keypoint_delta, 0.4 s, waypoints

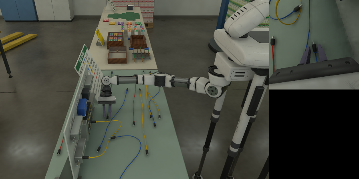R -168 916 1138, 4 82 -57, -100 2 -5, 25. Base. Camera 939, 1 53 85, 100 -1 0

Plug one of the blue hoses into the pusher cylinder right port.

R499509498502501500502501500 B500500500
